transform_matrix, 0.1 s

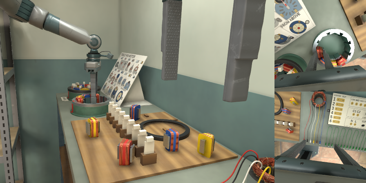R 467 -233 286, 0 0 -100, 0 -100 0, 128. L 497 635 71, 0 0 -100, -39 -92 0, 24. Base. Camera 286 -477 331, 36 91 -21, 93 -37 3
right matrix: 1.000 0.000 -0.002 0.467 0.000 -1.000 0.002 -0.233 -0.002 -0.002 -1.000 0.286; gripper: 0.128
left matrix: 0.920 -0.392 -0.004 0.497 -0.392 -0.920 0.001 0.635 -0.004 0.001 -1.000 0.071; gripper: 0.024
base: 0.000 0.000 0.000

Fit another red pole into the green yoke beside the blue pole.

right matrix: 1.000 0.000 -0.001 0.467 0.000 -1.000 0.003 -0.233 -0.001 -0.003 -1.000 0.286
left matrix: 0.920 -0.392 -0.006 0.496 -0.392 -0.920 0.001 0.636 -0.006 0.002 -1.000 0.071; gripper: 0.037
